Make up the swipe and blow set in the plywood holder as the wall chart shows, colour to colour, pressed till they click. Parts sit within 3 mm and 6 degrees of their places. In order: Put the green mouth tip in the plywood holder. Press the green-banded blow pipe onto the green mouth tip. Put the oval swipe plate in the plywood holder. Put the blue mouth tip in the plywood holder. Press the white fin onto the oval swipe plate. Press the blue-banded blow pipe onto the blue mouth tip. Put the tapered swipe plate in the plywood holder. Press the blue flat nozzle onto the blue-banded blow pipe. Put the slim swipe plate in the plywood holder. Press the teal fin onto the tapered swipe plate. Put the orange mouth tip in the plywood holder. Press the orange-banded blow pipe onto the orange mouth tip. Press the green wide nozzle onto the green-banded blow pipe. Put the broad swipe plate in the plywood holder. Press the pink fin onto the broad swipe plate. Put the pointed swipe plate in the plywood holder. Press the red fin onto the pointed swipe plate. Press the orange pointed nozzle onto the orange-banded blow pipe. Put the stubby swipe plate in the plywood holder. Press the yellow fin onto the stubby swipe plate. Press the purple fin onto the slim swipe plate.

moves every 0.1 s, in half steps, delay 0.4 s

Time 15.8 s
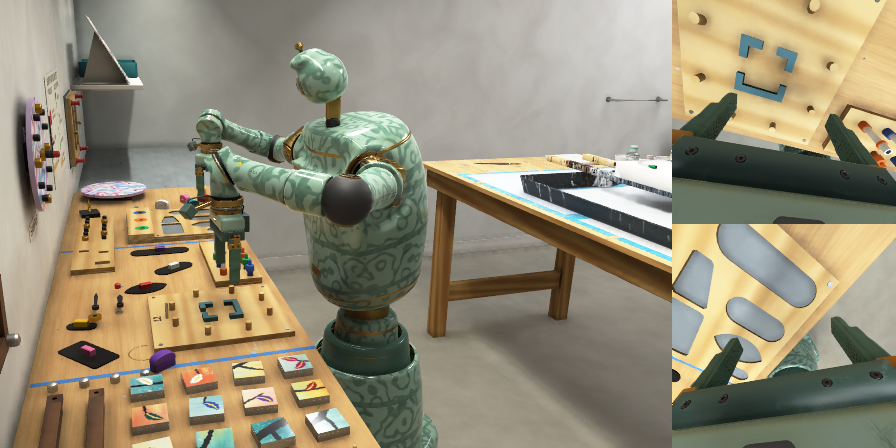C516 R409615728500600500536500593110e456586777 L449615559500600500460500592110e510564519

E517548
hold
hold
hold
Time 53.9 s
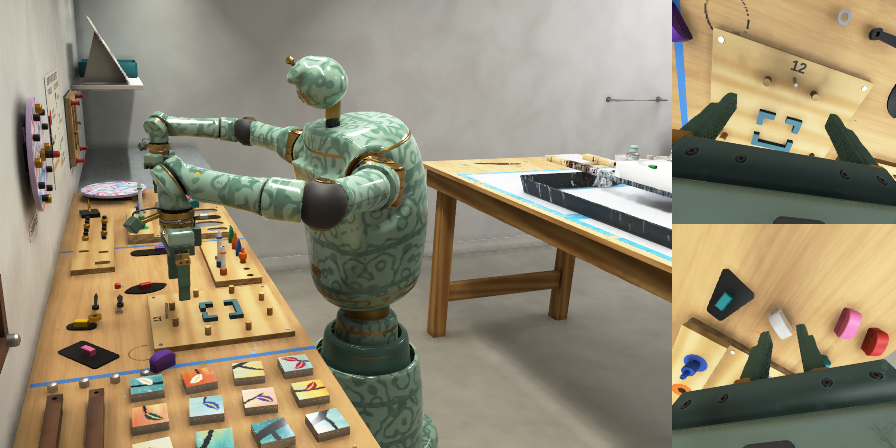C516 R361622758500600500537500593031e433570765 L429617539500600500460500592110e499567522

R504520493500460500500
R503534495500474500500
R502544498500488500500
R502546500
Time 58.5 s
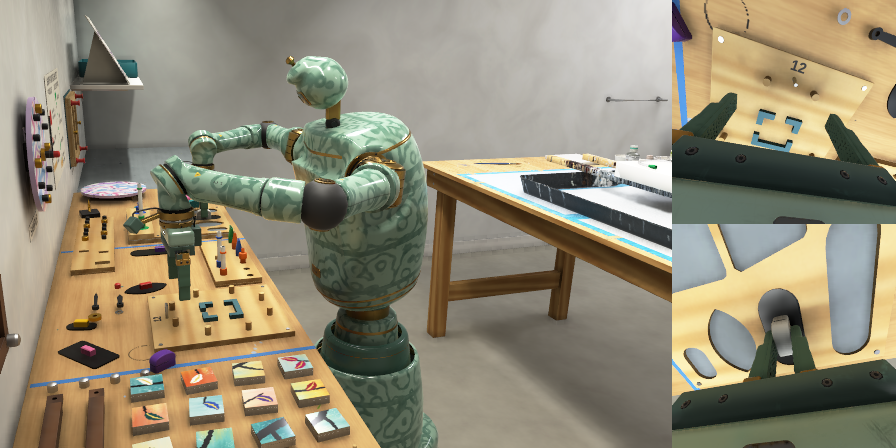C516 R404630718499600499468500595018e448574775 L429617539500600500460500592110e499567522

hold
hold
hold
R500492500502500500495
R500464498
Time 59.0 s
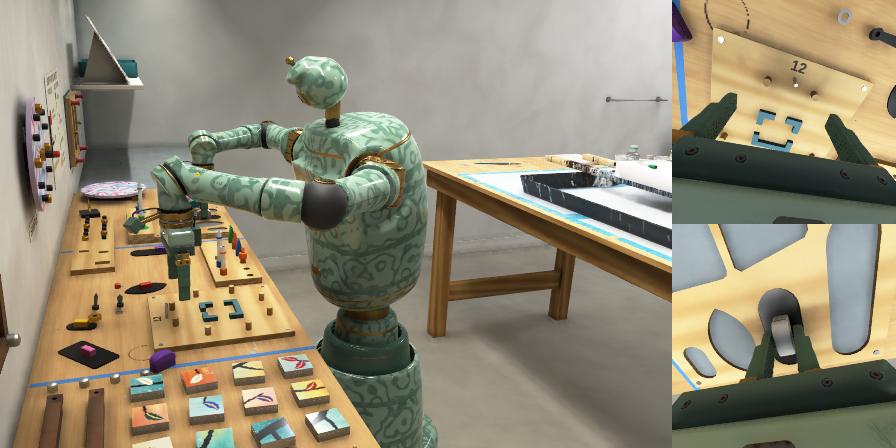C516 R404630718500600499468501595031e448574775 L429617539500600500460500592110e499567522

R504436491
R516432454
R527444414
R532456388
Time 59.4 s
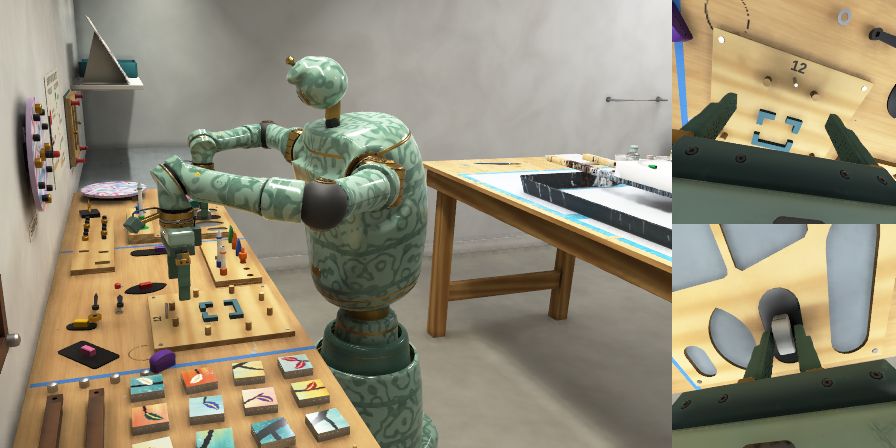C516 R405629718500600500468500595026e448574775 L429617539500600500460500592110e499567522

R535464383e411460430
R537468383
R538470381
R538476379
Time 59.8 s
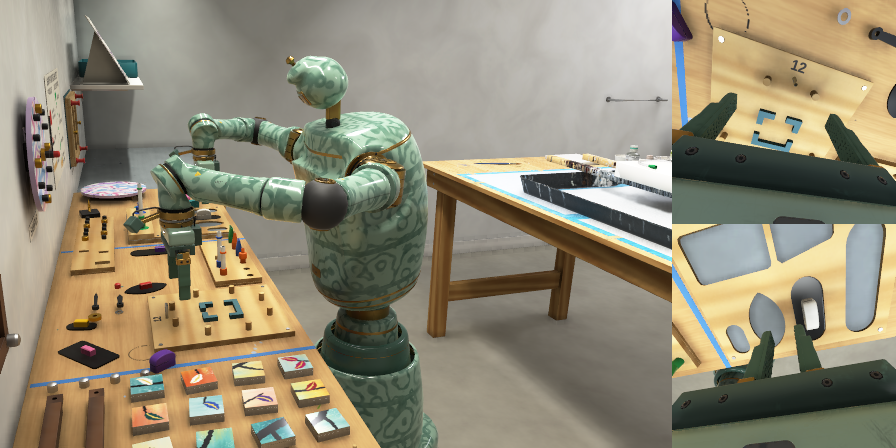C516 R408615705500600500468499595026e441570771 L429617539500600500460500592110e499567522

R538478379498500498500
R538478379
R536478379
R536480379
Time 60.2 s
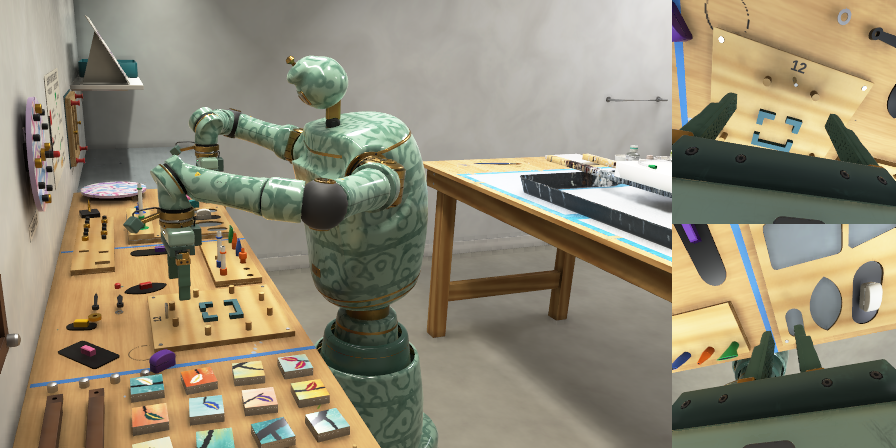C516 R415609683500600501468499595026e422562753 L429617539500600500460500592110e499567522

R538482379
R538484377
R537486377
R536490379
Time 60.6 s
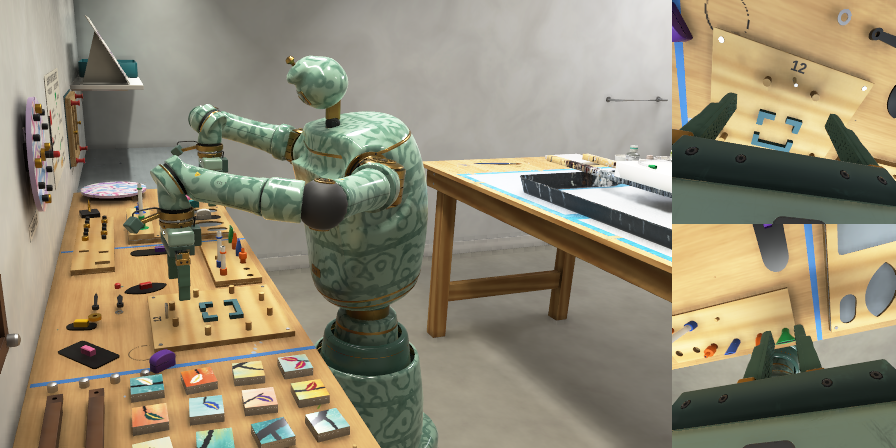C516 R423604654500600502468498595026e408557726 L429617539500600500460500592110e499567522

R534496387
R527510414
R516522444
R505518475
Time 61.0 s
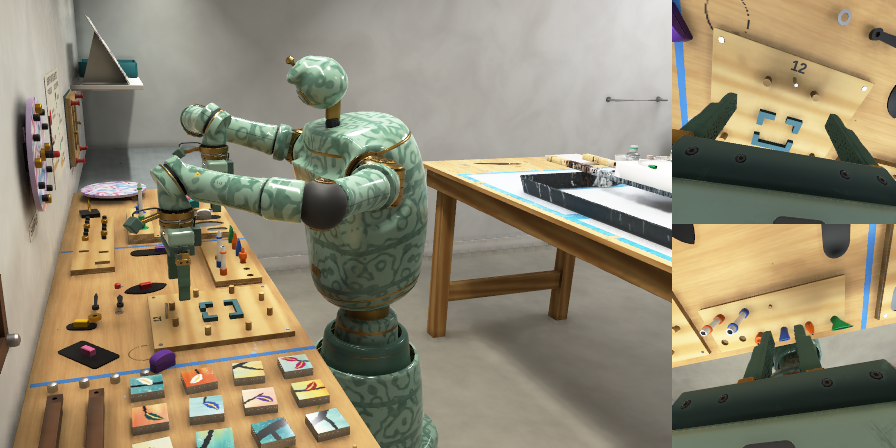C516 R431601628500600502468498595026e406554698 L429617539500600500460500592110e499567522

R502506492
hold
R500498500498500500500
R500502500
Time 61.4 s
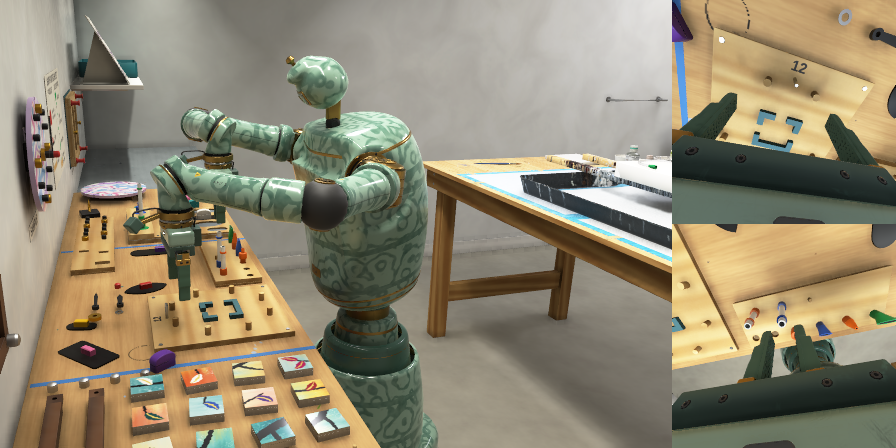C516 R435603612500600502468498595026e410554679 L429617539500600500460500592110e499567522

R497512503
R497524505
R499530504498500500500
R500532500
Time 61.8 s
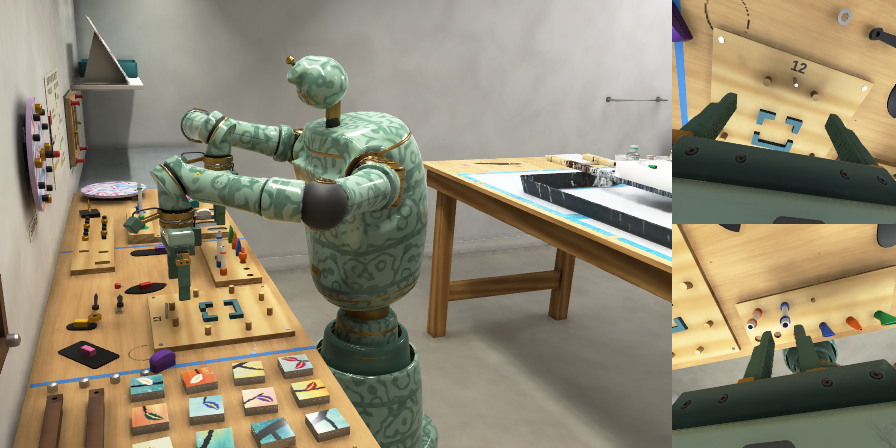C516 R435603611500600501468499595026e410555678 L429617539500600500460500592110e499567522

R500522500
R500510500
R502504502498500502500
R502500502
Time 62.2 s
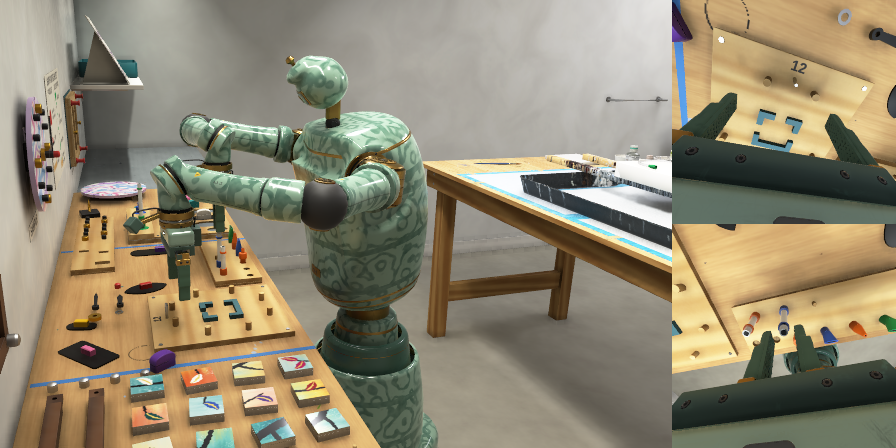C516 R435609612501600500468500595026e409558679 L429617539500600500460500592110e499567522

hold
R500498500500500500474
hold
hold
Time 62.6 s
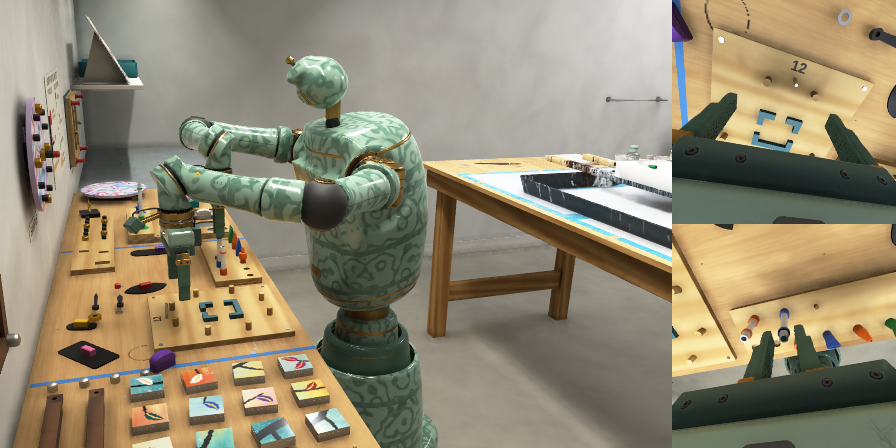C516 R435612612500600499468501595026e409560679 L429617539500600500460500592110e499567522

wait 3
R502474500
R498452508
R473448539502500500500
R445458576
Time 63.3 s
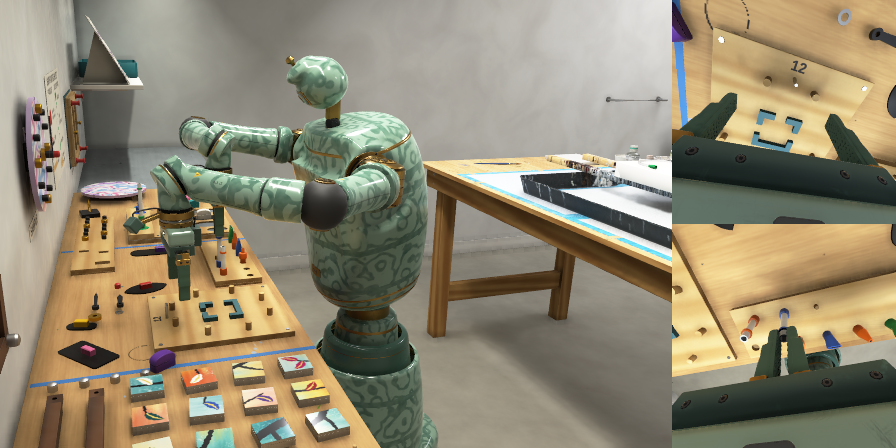C516 R435611612500600499468501595009e409560679 L429617539500600500460500592110e499567522

R428468599
R426478607
R424482608504500501500
R424484608
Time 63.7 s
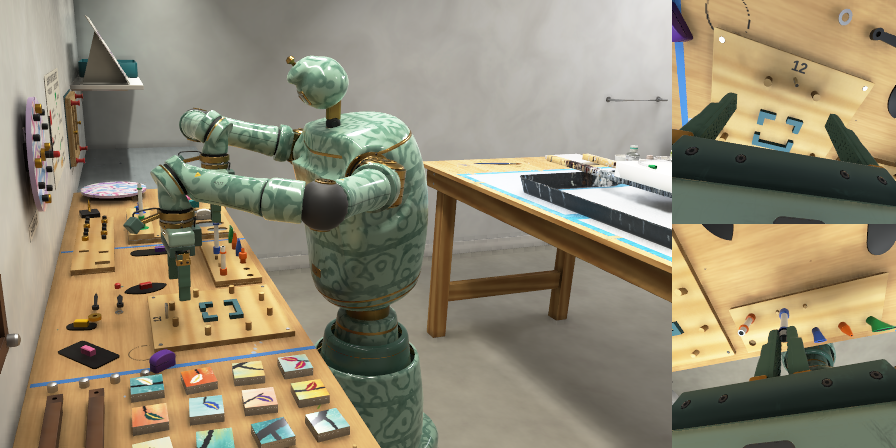C516 R431603617500600499468500595009e409555683 L429617539500600500460500592110e499567522

R424486608
R422488608
R422488608
R422488608502502500500
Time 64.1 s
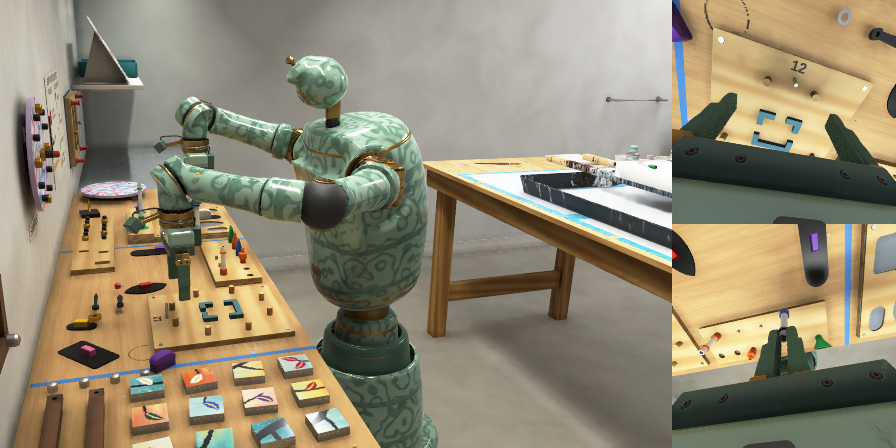C516 R417598637500600499468501595009e406552708 L429617539500600500460500592110e499567522

R422490608
R422492608
R421494610502500502500
R421494610
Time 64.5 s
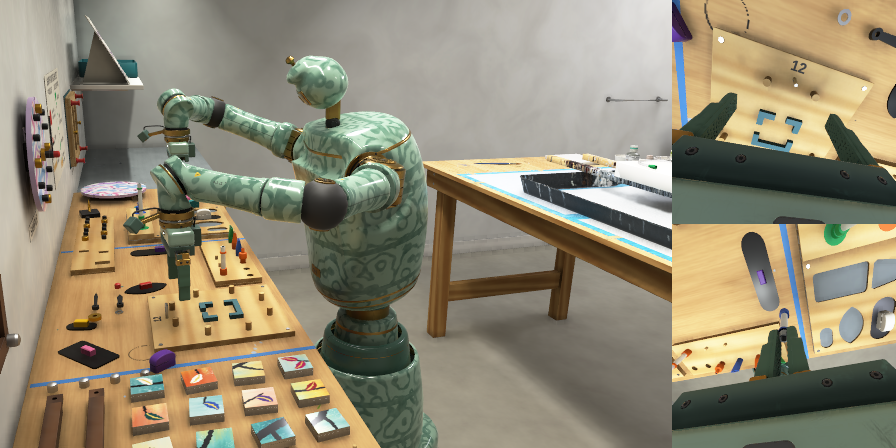C516 R398595663501600500468501595009e411551730 L429617539500600500460500592110e499567522

R420496608
R422498608
R422502608
R425506603
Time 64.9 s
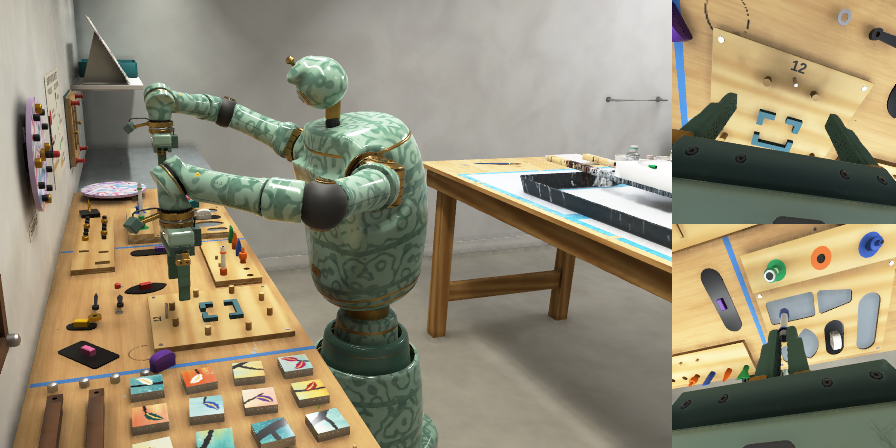C516 R381594686501600499468501595009e418552745 L429617539500600500460500592110e499567522

R442514582
R459520557
R479514530
hold
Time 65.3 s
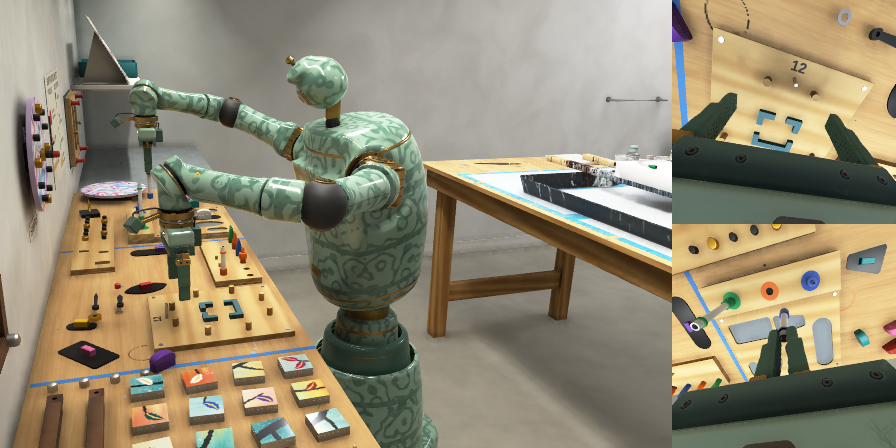C516 R365594709501600499468501595009e422553751 L429617539500600500460500592110e499567522

R500500500502500500500
hold
R498500500
R489506496
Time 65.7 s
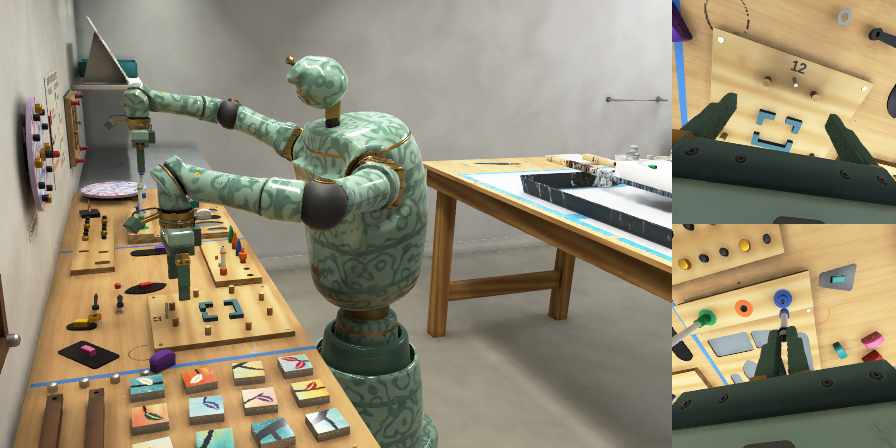C516 R358597719500600500468500595009e421555751 L429617539500600500460500592110e499567522

R481510492
R485512493
R495512497
R500512500
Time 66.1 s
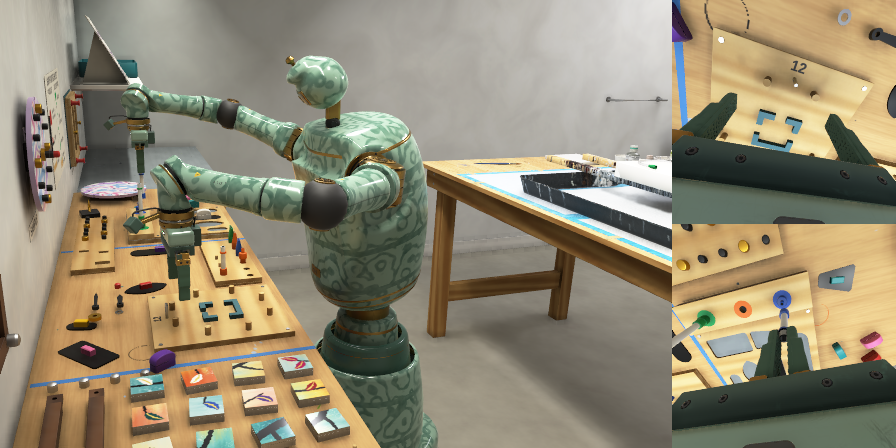C516 R357597719500600500468500595009e421555750 L429617539500600500460500592110e499567522

R502516500
R502518500
R502518500
R502518500
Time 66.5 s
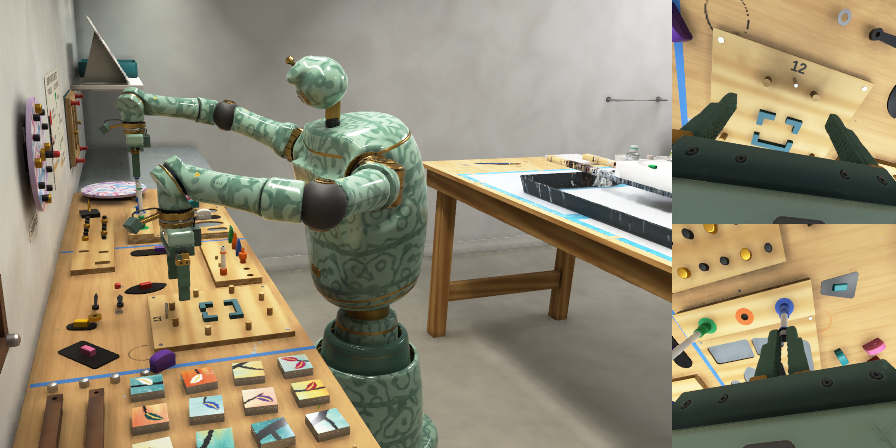C516 R354600718500600500468500595009e419555748 L429617539500600500460500592110e499567522

R502522502
R500526502
R499530504
R499532504
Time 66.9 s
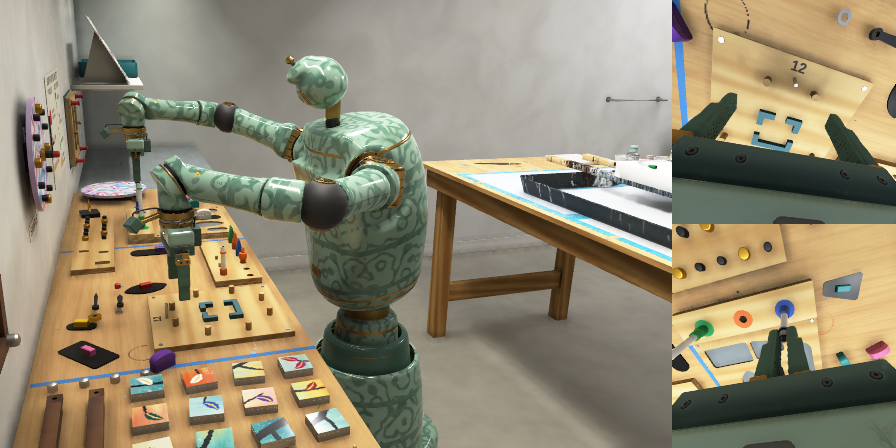C516 R354603718500600500468500595009e419557748 L429617539500600500460500592110e499567522

R499532506
R499532506
R499534506
hold
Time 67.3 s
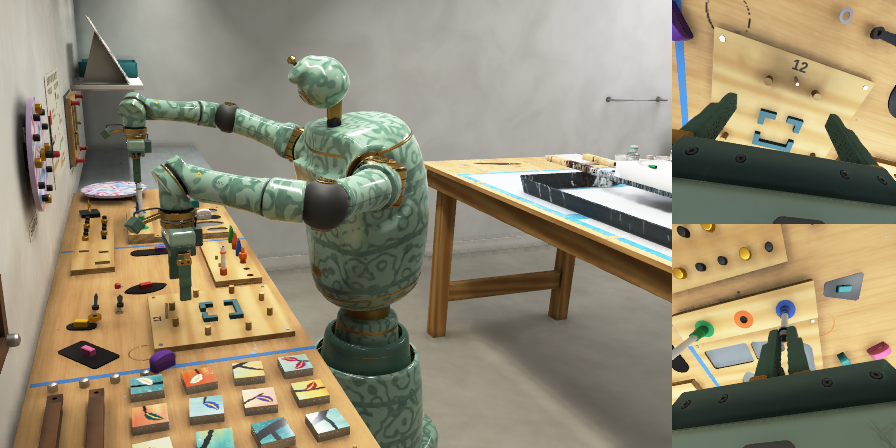C516 R355604717499600500468499595009e419557749 L429617539500600500460500592110e499567522

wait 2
R499518506
R501504506
R501502506
R501502504500500498513
hold
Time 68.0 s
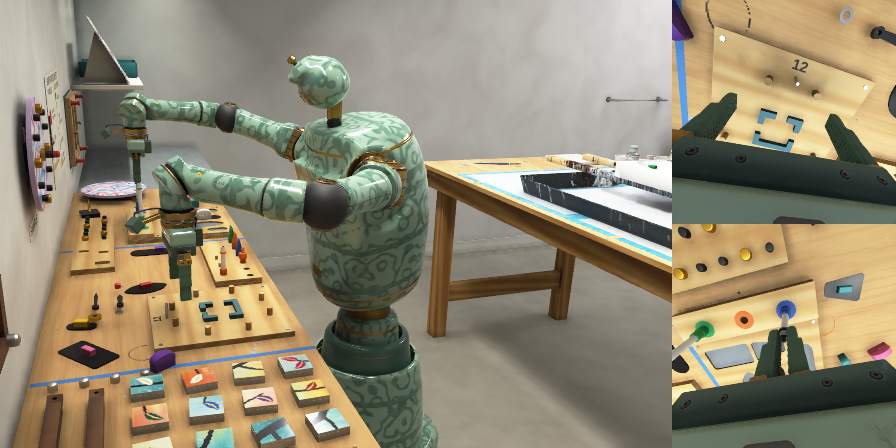C516 R355604717499600500468499595009e419558749 L429617539500600500460500592110e499567522

hold
hold
R502492500
R502466500
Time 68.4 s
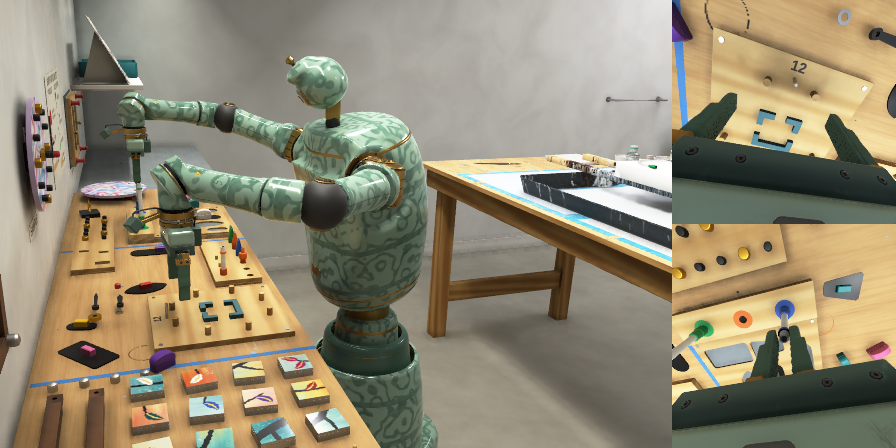C516 R354604718500600500468500595022e419557748 L429617539500600500460500592110e499567522

R499440506500494500500
R491440525500470498503
R484460546500446498500
R480492553500428498500
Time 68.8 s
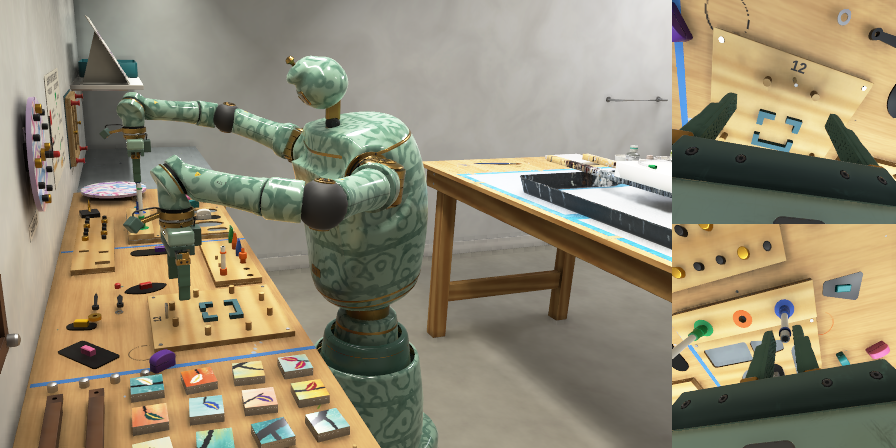C516 R354603718501600500468500595022e419557748 L429617539500600500460500592110e499567522

R480518553502420498500
R481536549502418500500
R482546545500418500500
R484556548500418500500
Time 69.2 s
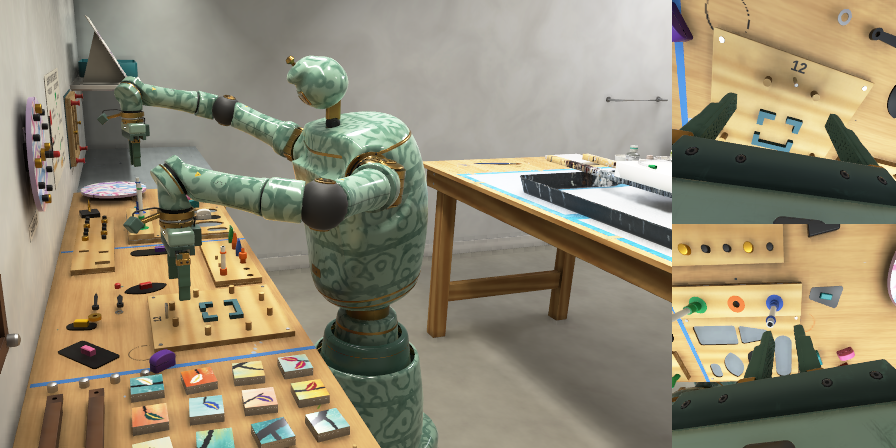C516 R352593724501600500443501582025e419551746 L429617539500600500460500592110e499567522

R481566549500420500500
R482580547500428500500
R483590543500440500500
R487582530502462500500
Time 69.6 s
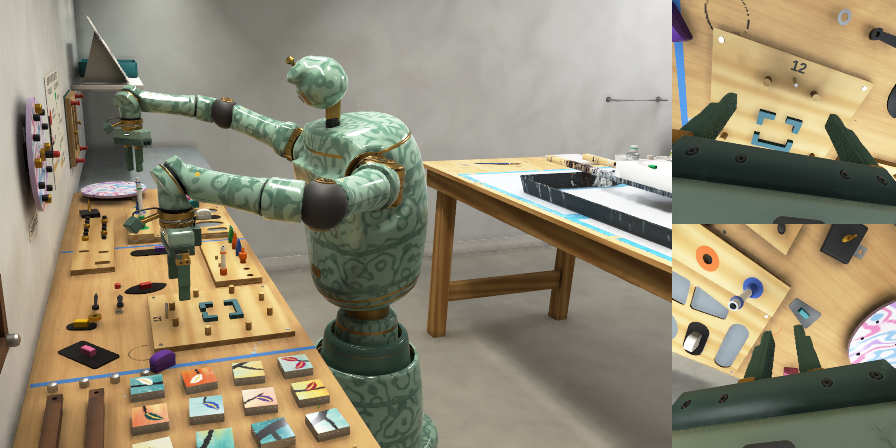C516 R348601735501600501406501535025e418553745 L429617539500600500460500592110e499567522

R495564515502484502500
R499534504500496502500
hold
hold
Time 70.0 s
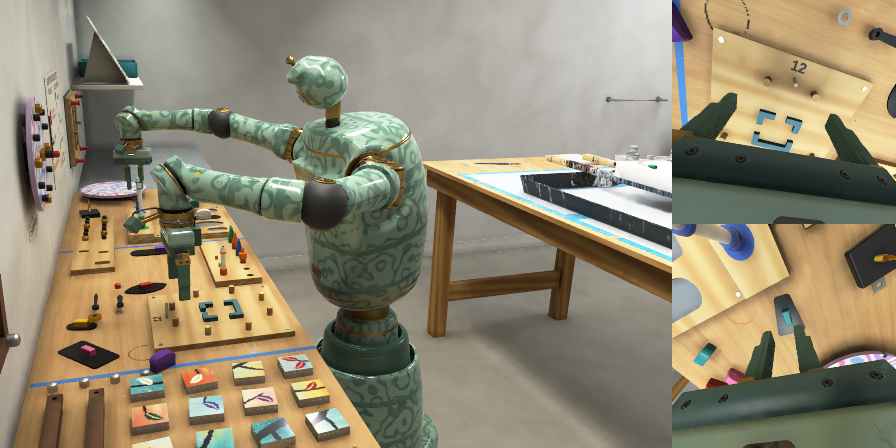C516 R344619745501600501401501487025e416561745 L429617539500600500460500592110e499567522

hold
R500512498500502500500
R500528498
R498536498498502500500
R500534498498502502500
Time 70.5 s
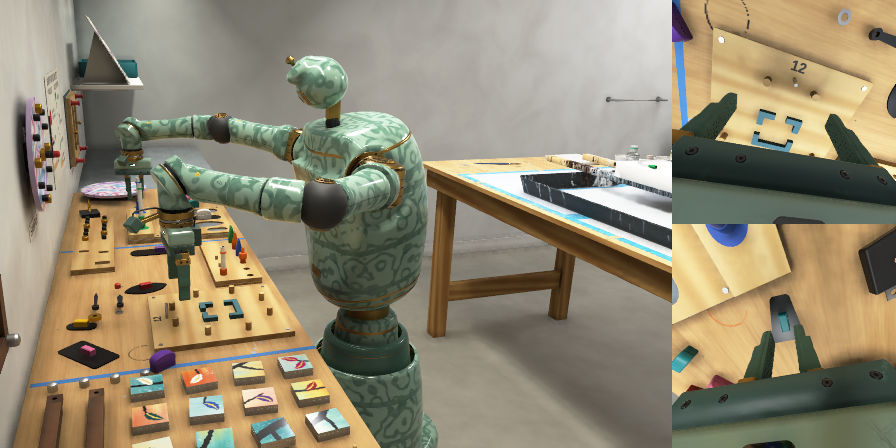C516 R343625746500600502401501483025e415565745 L429617539500600500460500592110e499567522

R500524498
R502512500
hold
R502500500498500500500
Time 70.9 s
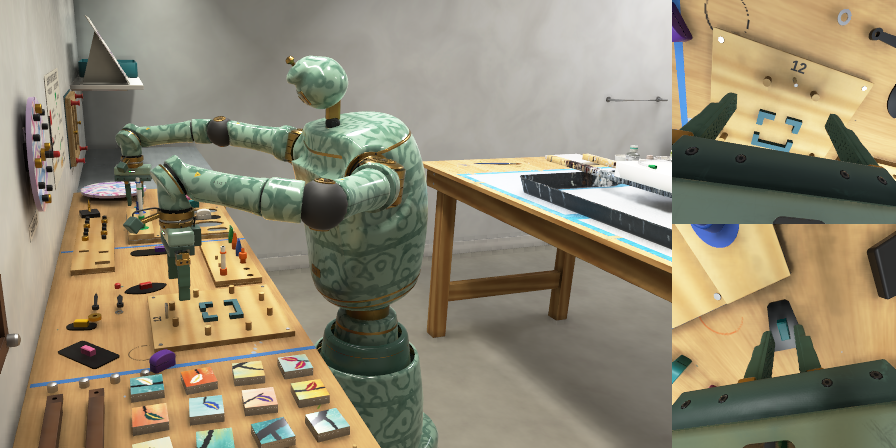C516 R343631745500600501401501484025e415568745 L429617539500600500460500592110e499567522

R500498500498500500475
hold
hold
hold
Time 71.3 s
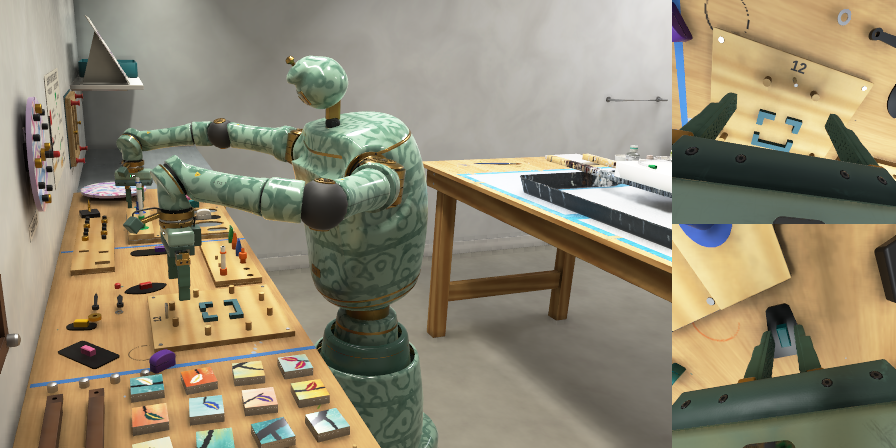C516 R343634745500600501401500485025e415569745 L429617539500600500460500592110e499567522

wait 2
R502470500
R506442499500504500500
R531432496502526500500 L502498500
R555438493502550500500
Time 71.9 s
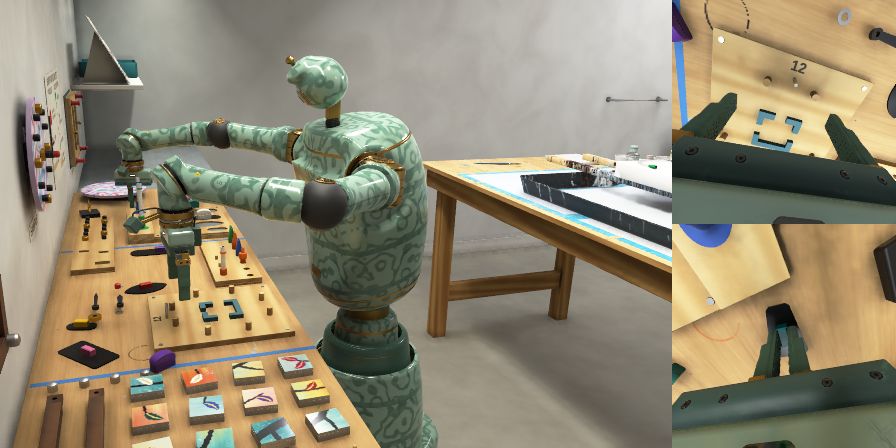C516 R343634745500600500401500485011e415570745 L429617539500600500460500592110e499567522

R564458489500570502500
R562480487498584500500
R555492483498588500500
R549494480498588500500
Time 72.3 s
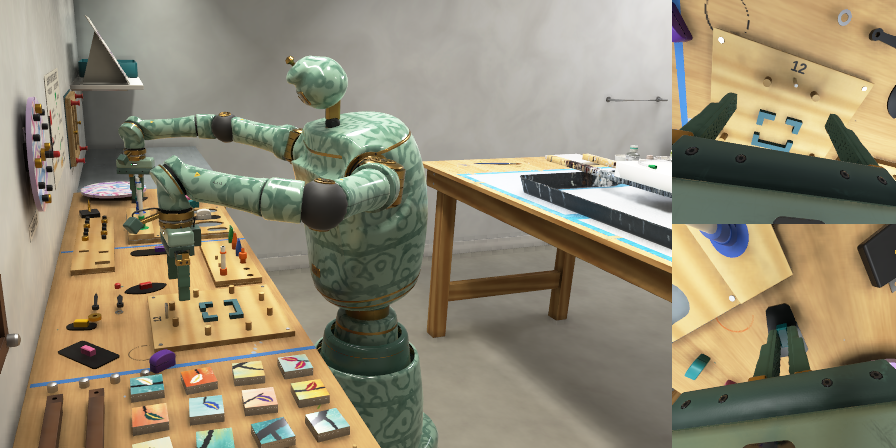C516 R347623744499600501400500498011e418565749 L429617539500600500460500592110e499567522

R545496479498588500500
R540496478498588500500
R536498475498588500500
R534500473500590498500
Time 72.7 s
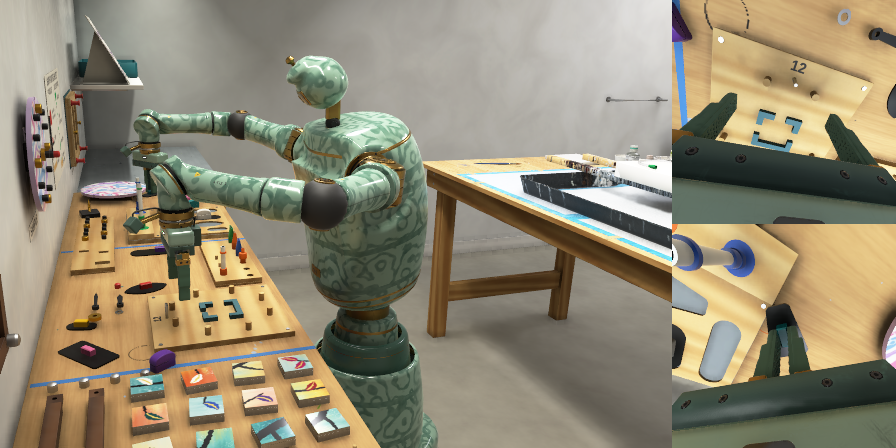C516 R359619741499600501417499555011e428564761 L429617539500600500460500592110e499567522

R531500470498590500500
R529500469498588500500e505498507
R527502467498588500500
R524502462500588500500
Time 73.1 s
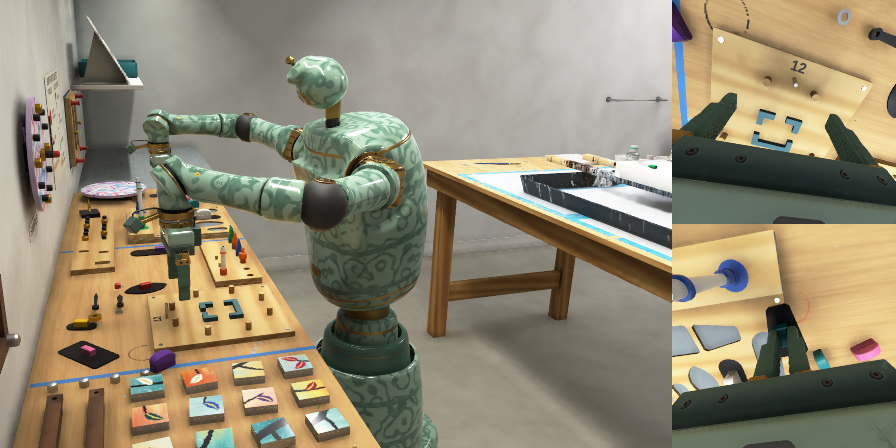C516 R367618737500600501460499592011e433567765 L429617539500600500460500592110e499567522

R525504458500588500500
R523504452498588500500
R522508443498588500500
R521514439498582500500
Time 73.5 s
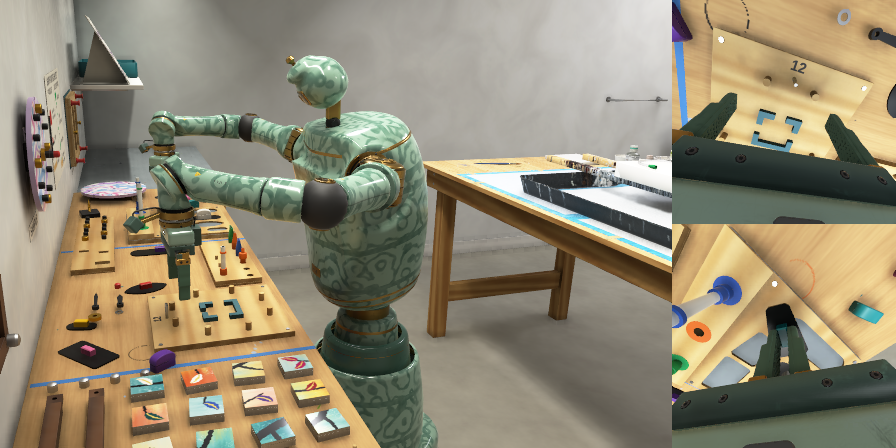C516 R373618730500600500525500597011e434567767 L429617539500600500460500592110e499567522

R516526446498562500500
R510534461498538500500
R505524478498518500500
hold
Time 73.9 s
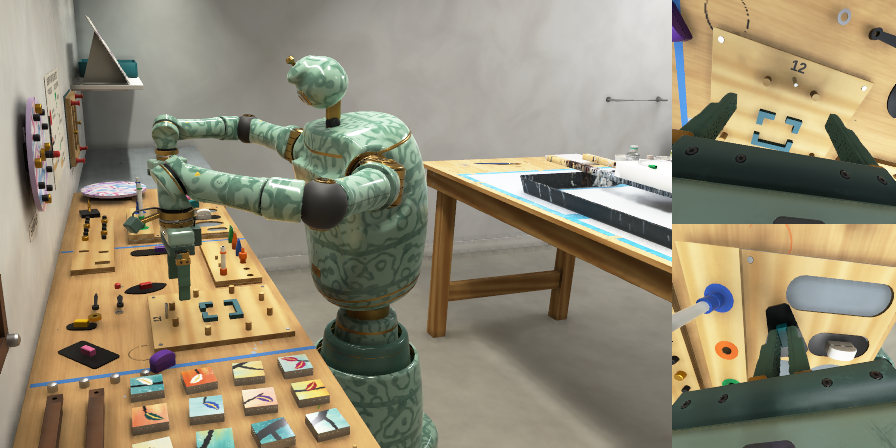C516 R378620719501600500579499561011e433568765 L429617539500600500460500592110e499567522

R502500500500502502500
Re503492503
hold
hold
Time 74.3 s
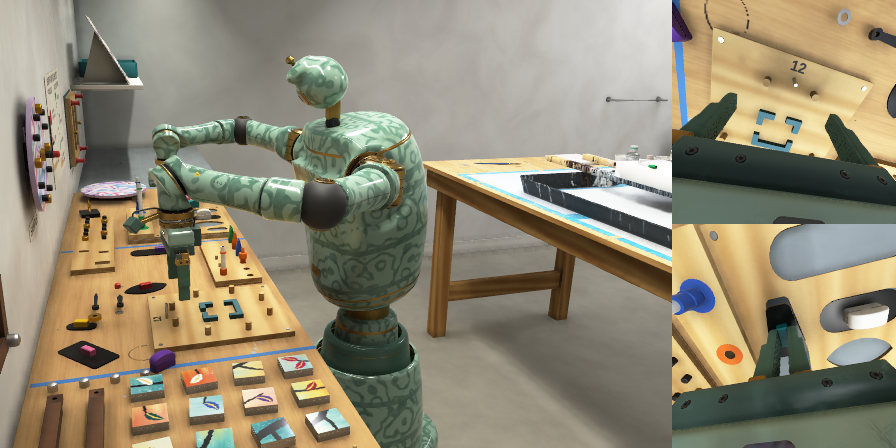C516 R380626710501600500595499533011e429569762 L429617539500600500460500592110e499567522

R497506503
R495512505
R497514505
R500514502
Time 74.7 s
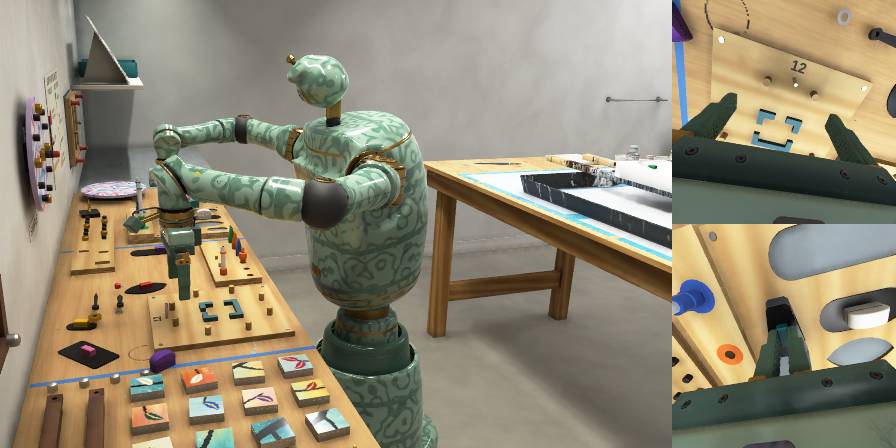C516 R380626710500600499595500532011e430568763 L429617539500600500460500592110e499567522

R502512500
R502510500
R502508500
R500506500
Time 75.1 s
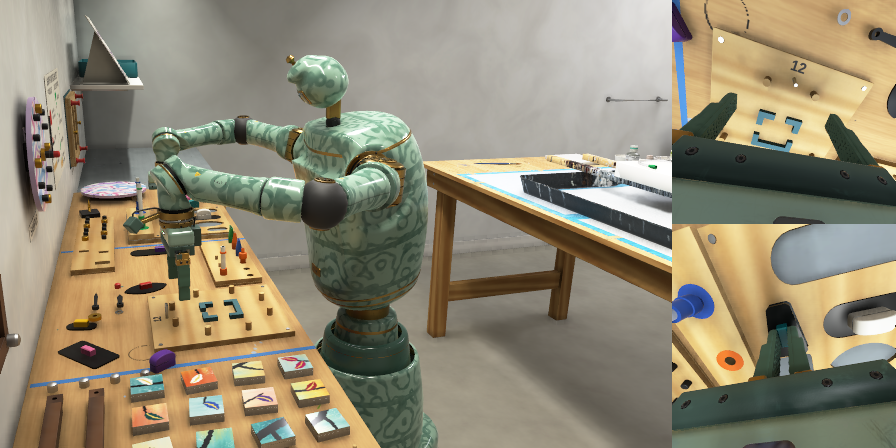C516 R379628711500600500595500532011e430569763 L429617539500600500460500592110e499567522

R500504500
hold
hold
R502500500500500500513
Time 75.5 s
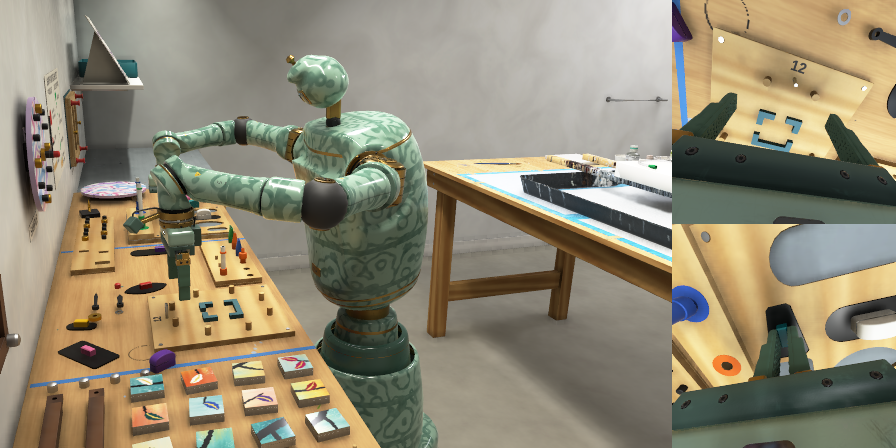C516 R379631711500600500595500532011e430569763 L429617539500600500460500592110e499567522

hold
hold
hold
R500492500500500500506
R502466500
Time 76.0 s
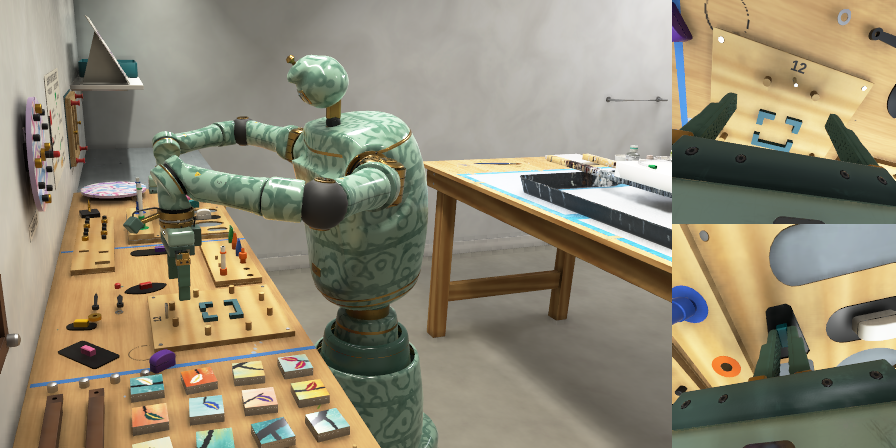C516 R379631711500600499595500532022e429570762 L429617539500600500460500592110e499567522

R508440491502494500500
R533438460502470500500
R558454429500442500500
R569468419500426500500
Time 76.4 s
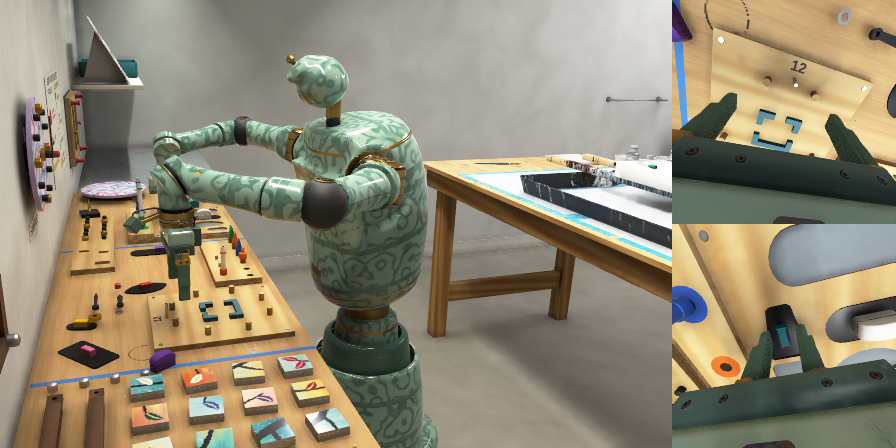C516 R379631711501600500595500532030e429569762 L429617539500600500460500592110e499567522

R568478422500420500500
R562486429500416500500e474478468
R557488433500416498500
R555488436500416498500
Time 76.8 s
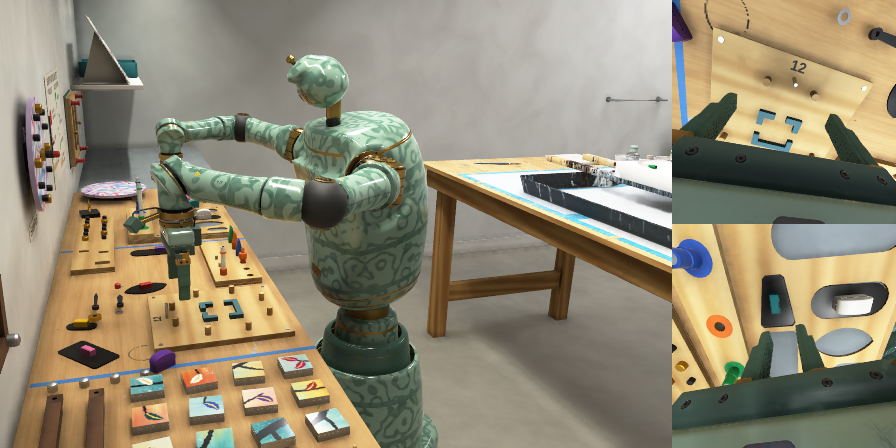C516 R386619703500600500585500552030e428566761 L429617539500600500460500592110e499567522

R552490438500416500500
R551492441500416500500
R549492443500418498500
R549494443498418498500e476474452
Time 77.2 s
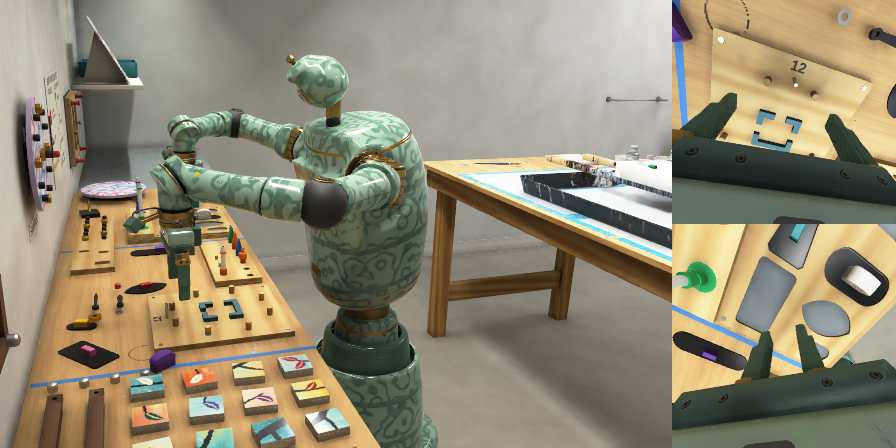C516 R399615687500600501540499592030e423562755 L429617539500600500460500592110e499567522

R549494441498418500500e476478450
R551494441500416500500e475478444
R551494441500416500500
R552494439500418498500
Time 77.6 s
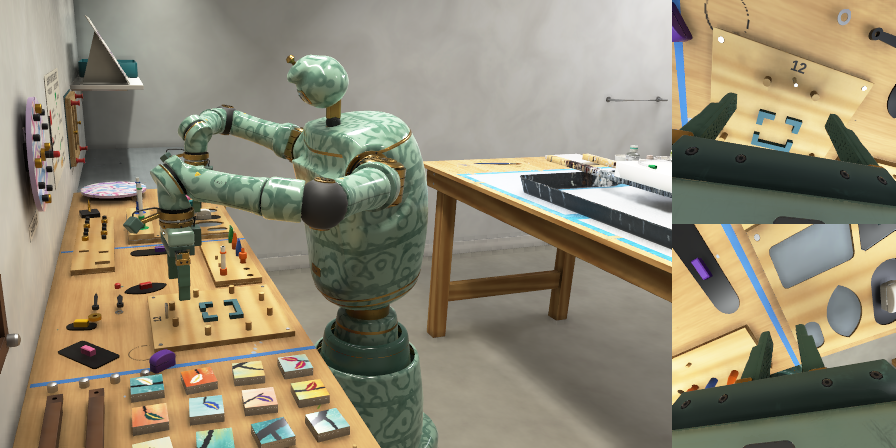C516 R410614674500600501478499598030e417558745 L429617539500600500460500592110e499567522

R552496438498418498500
R555498434498418500500
R560498431500418500500
R566500422500420500500
